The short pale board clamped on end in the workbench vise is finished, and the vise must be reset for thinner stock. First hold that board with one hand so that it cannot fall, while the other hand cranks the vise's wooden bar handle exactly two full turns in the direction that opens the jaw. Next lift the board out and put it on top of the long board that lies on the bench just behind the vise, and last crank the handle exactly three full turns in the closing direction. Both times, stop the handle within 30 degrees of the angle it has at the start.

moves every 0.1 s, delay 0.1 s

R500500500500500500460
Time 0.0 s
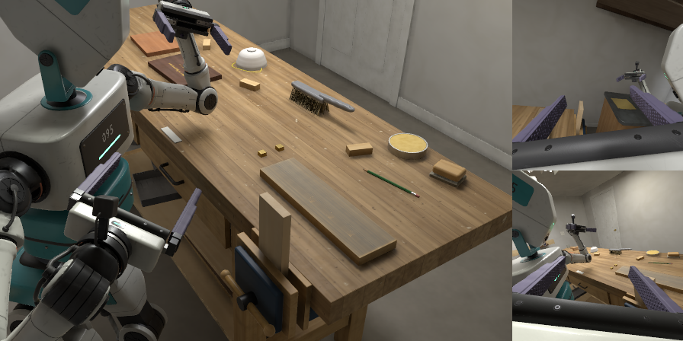C535 R462627423519507598591536480128e401679365 L470614536535507407413465465128e460683605

R500502501500500500460 L500501498501501499500
R501505502500501500460 L500504495503502499500
R502510504499503499500 L501508491506503497500
R503515505499504498500 L501512486510505496500
R504520507499504498460 L501515482513507495500
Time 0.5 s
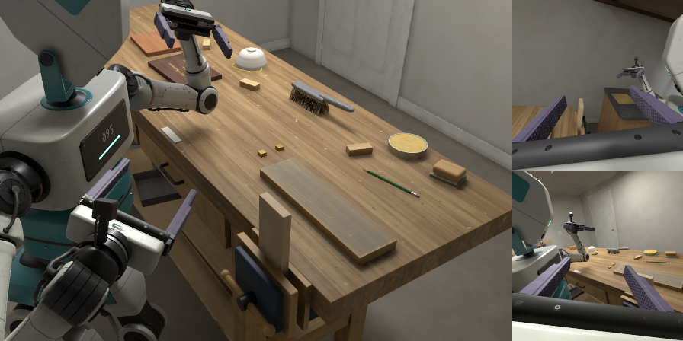C535 R463632425524507597591534475078e398682366 L471619530530517406409474467128e460681606

R504523508498505499460 L502517481514508494500
R504524509498505499460 L502518480515508493500
R504523509498505498460 L502518480515508493500
R505523508498506498472 L503518480515508493500
R505524508499506498500 L503518481514508493500e510480498
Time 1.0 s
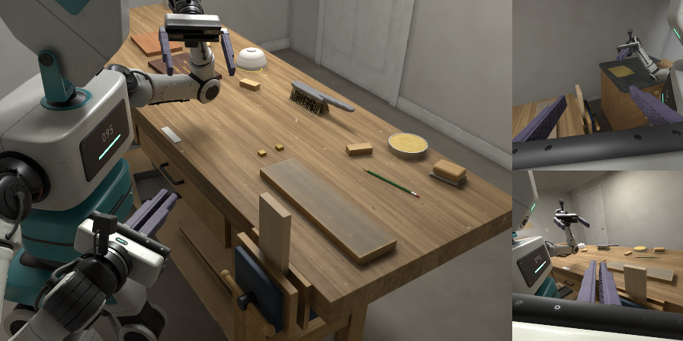C535 R466645430534510593589530464000e390691370 L472629519519540410403495477128e463672609

R504523509499505498500 L502518481514508494500e514480494
R504523509498505498500 L502518481515508494500e517479491
R504524508498505499500 L503518481515508493500e519479486
R505523508498505499500 L503518481515508493500e521480481
R505523508498505498500 L503518482514507493500e522484476
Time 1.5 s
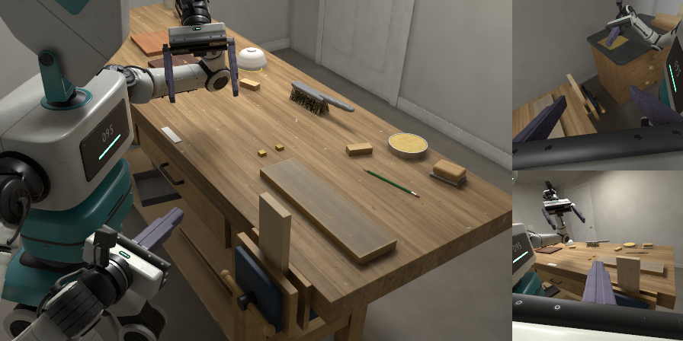C535 R468656434543511590586526456000e383700376 L473638510512561422401510492128e473660602

R504523508498506498500 L503517482514507493500e522483472
R504523508498506498500 L503517482515508494500e517479478
R504524508499505499500 L503517482515508494500e512475484
R504524509499505499500 L504517482514508493500e509474485
R504523509498505498500 L504517482514508493500e510476480
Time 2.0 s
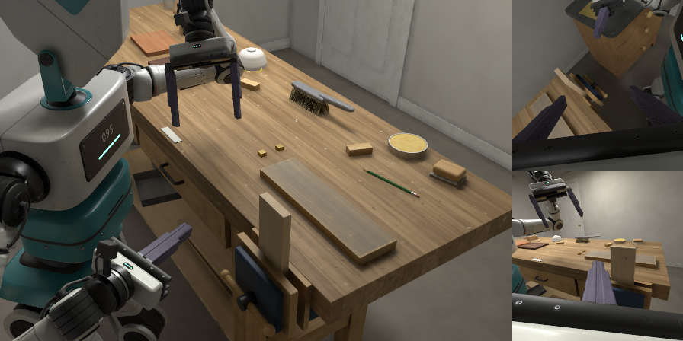C535 R470671439553512584581522445000e375707385 L475648499510581442404522514128e481648590

R504523508498506498500 L504516482514508493500e508473480
R504524508498506499500 L504516483515508493500e506470480
R504523508498505499500 L504516483515508493500e506472476
R504523508498505498500 L505517482514508494500e505475474
R504524508498505498500 L507518482514508494500e504478472
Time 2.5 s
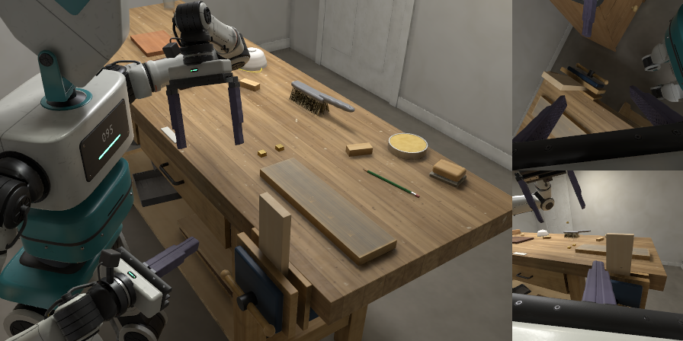C535 R473684444562512577576517437000e367713395 L478658489514593466411526536128e485633577

R504523508498506498500 L508518483514508493500e502477470
R505523508499506499500 L509519482514508493500e501479468
R504523508499505499500 L509520482514508493500e498477467
R504524508498505498500 L509520482515508493500e497480465
R504523508498506498500 L509519481514508493500e495480463
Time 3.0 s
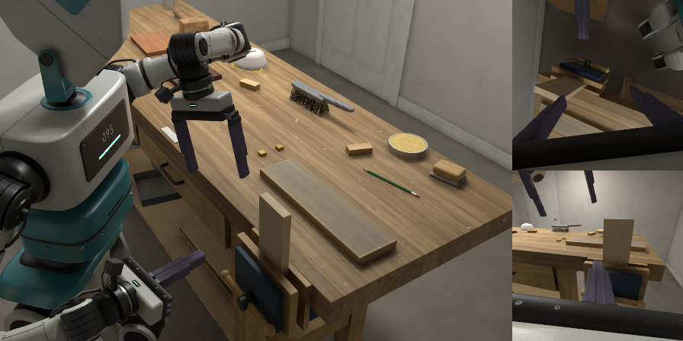C535 R475697448570512570569512429000e359716407 L483669479522597491421523557128e485622558

R504523507498506499500 L510519481514508493500e493483462
R504523508498505499500 L510519482514508493500
R504524508498505499500 L509519481514509493500e491493458
R504523508498506498500 L510519481514509493500e487490458
R503523508499506498500 L510518481514508493500e486495457
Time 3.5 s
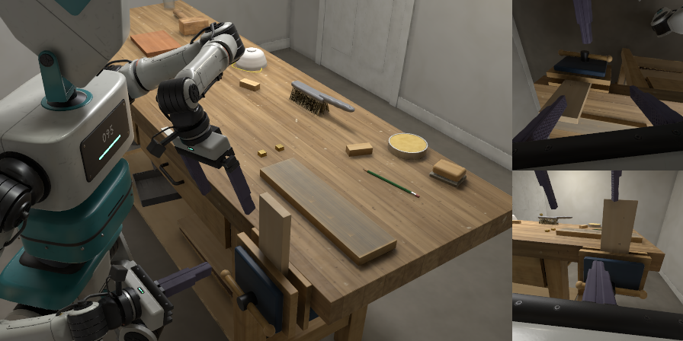C535 R477709453578512561561507421000e353718420 L489680469535593514434514574128e480615536

R503523507499505499500 L510518481514508493500
R504523507498505499500 L512518482514508493500
R504523508498506498500 L514519483513508494500
R504522508498505498500 L518519486510506495500
R503521507499505499500 L522519490507504496500
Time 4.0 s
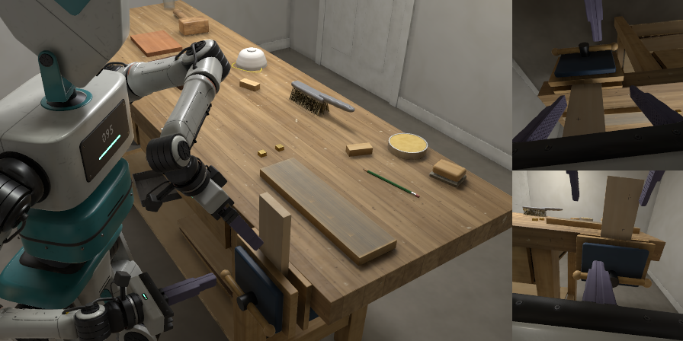C535 R479721457584511554554503416000e349717431 L495689460546584529445502583128e474620514

R503516505499504499500 L522516494503503498500e502516491
R502511503 L517512498e504510499
R501506502500501500500 L511507500e502502501
L505502500e500499500
hold
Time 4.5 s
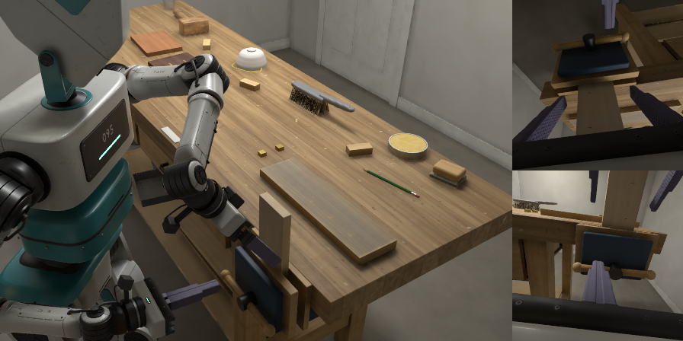C535 R480726458586510550550502413000e348717436 L503694459548582530447500585128e474624512

L500500500500500500500
hold
L499500500500500500481
R502500501 L501501501
R505500503 L503501502
R511500506 L507503503
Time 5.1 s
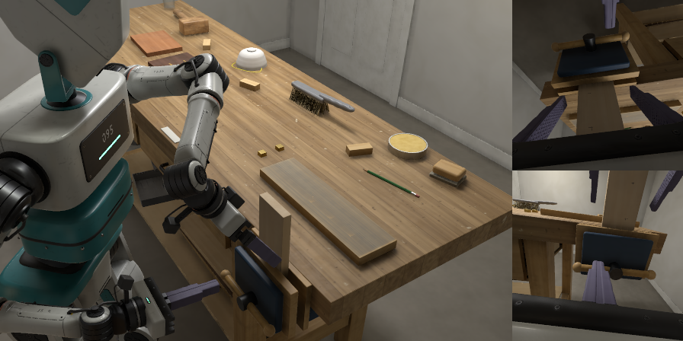C535 R481726459586510550550502414000e349718436 L504695459548582530447500585116e474624512

R517500509 L510505504
R521500511 L512506506
R521501511e521508509 L513506506
R517501509e518506509 L511505505
R512501506 L507503503
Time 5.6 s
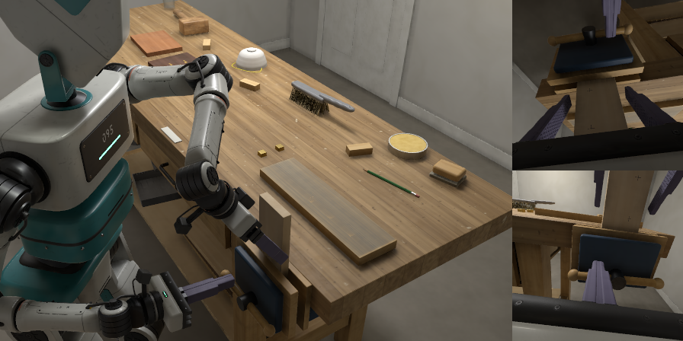C535 R491726464586510550550502414000e359722439 L510697462548582530447500585109e476626515

R506500504 L503501502
L501500501
hold
R500500500 L500500500500500500460
L500500500500500500460
L500500500500500500460
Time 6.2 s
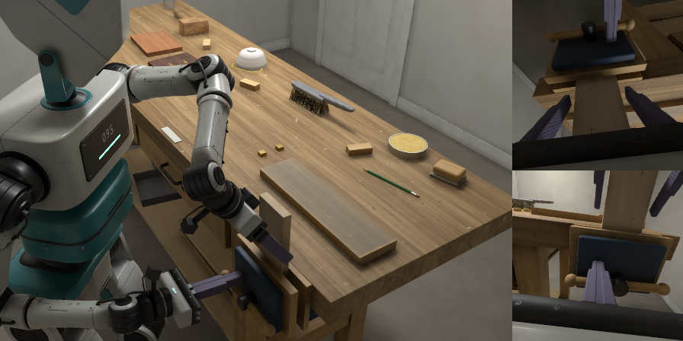C535 R493726465586510550550502414000e361723440 L511698463548582530447500585109e477626515

hold
L500500500500500500460
L500500500500500500490
L500500500500500500490
L500500500500500500490
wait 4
R499506502499499501500
R497513504498498503500
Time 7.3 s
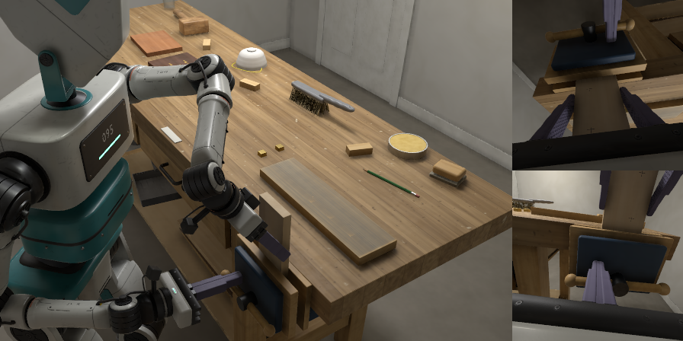C535 R493726465586510550550502414000e361723440 L511698463548582530447500585089e477626515

R497522505497499505500
R498531502496500507500
R503539494495502509500
R509541483494504509500
R516533471495508507500
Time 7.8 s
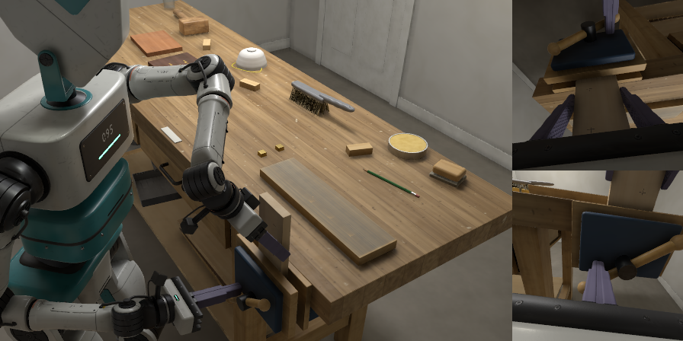C535 R494744463584525547549501413000e363723439 L511698463548582531447500585089e477626515

R521519463496511503500e515504507
R523500461498512499500
R523485462500511496500
R518469470501508492500
R511458481502505490500
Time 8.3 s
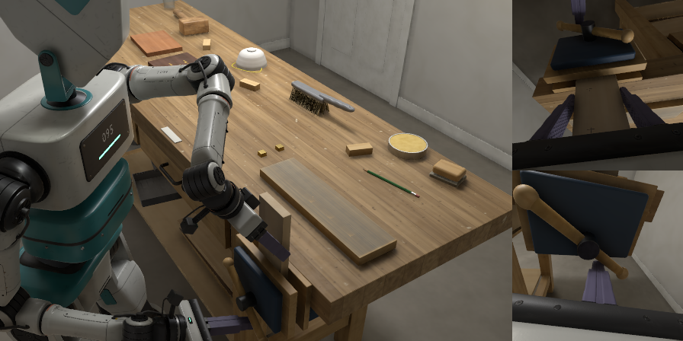C535 R505742445592523531532498405000e369725440 L511698463548582531447500585089e477626515

R502452496504501489500
R494453510505497489500e493498498
R485463525504493491500
R479475535504490494500
R476493539503489499500
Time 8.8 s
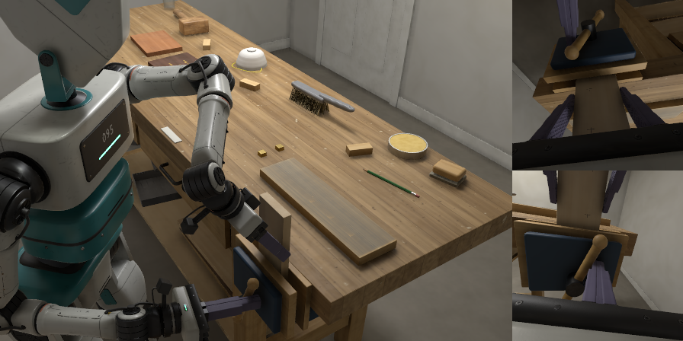C535 R501722450593507537537499407000e364724439 L511698463548582531447500585089e477626515

R475509539501488503500
R479526533498490506500
R485539523496493509500
R493547509495497511500e500500503
R502549494494501511500
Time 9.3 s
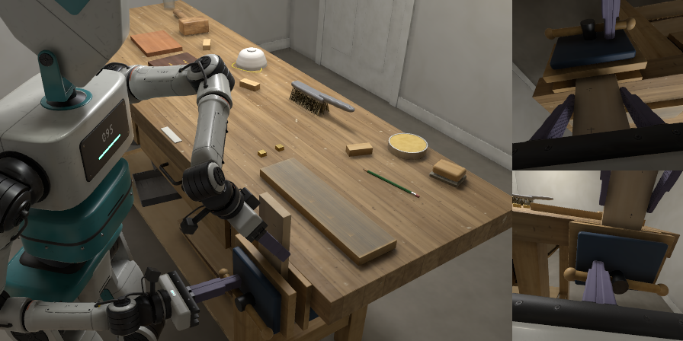C535 R491735466584518551551502414000e360722438 L511698463548582531447500585089e477626515

R511542480494506509500
R518531468495509506500
R523514461497511503500
R524497459499512499500
R521479463500511495500
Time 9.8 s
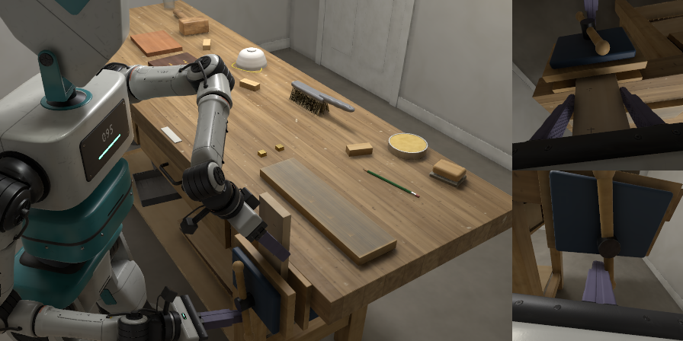C535 R501747450589528535537500407000e367725439 L511698463548582530447500585089e477626515

R516465472501508491500
R508456486503504489500e502500500
R500453500504500489500e497499499
R491456516504495490500e491498497
R483465528504491492500
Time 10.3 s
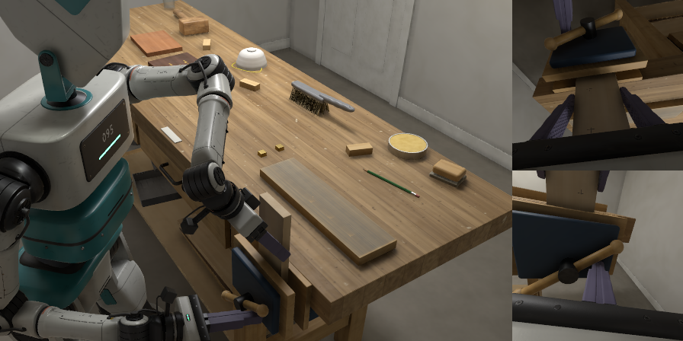C535 R504728444594512531531498405000e366724438 L511698463548582531447500585089e477626515

R478481536503489496500
R475497539502488500500
R477510536501490503500
R483518527500492505500
R489519517499495505500
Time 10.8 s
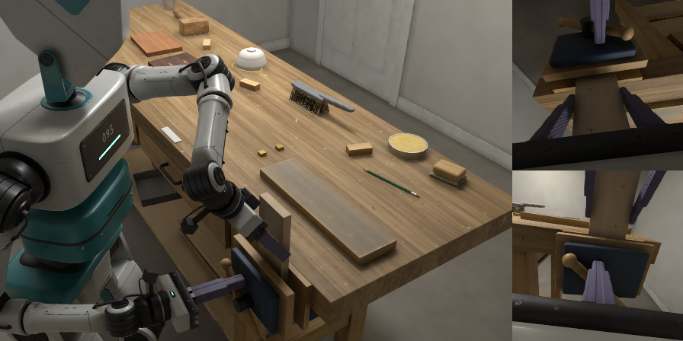C535 R493724461588508548548501412000e359722436 L511698463548582531447500585089e477626515

R493516510499497504500
R497509505499498502500
R499504501
L501500499
hold
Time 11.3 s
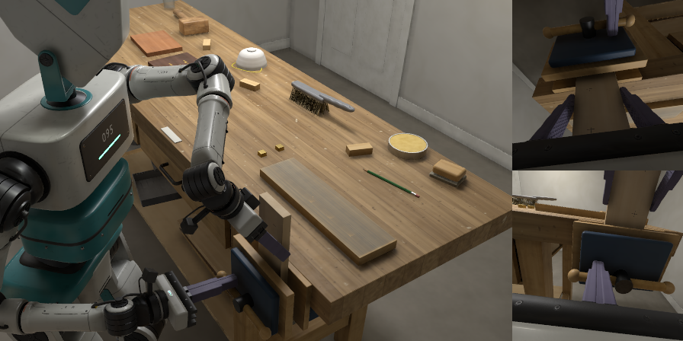C535 R490729465585512552552502414000e358722436 L511698463548582531447500585089e477626515

L500499499
L500495500
L499490500499500499500
L496480502497500498500
L493470505495500496500
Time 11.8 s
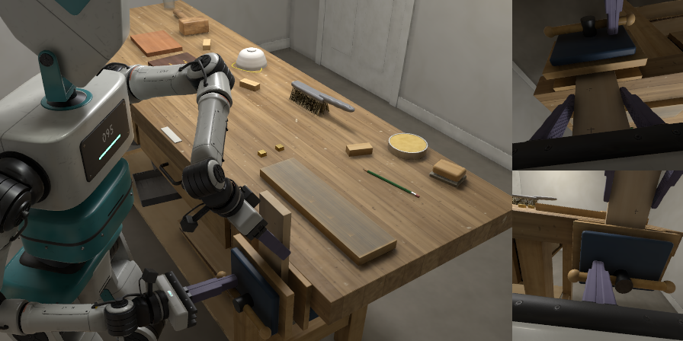C535 R490729465585512552552502415000e358722435 L510695463549582529447501585089e477623517

L492462510491499494500
L490459514488499492500
L491460516487499492500
L493464516486498493500
L497473516486496497500
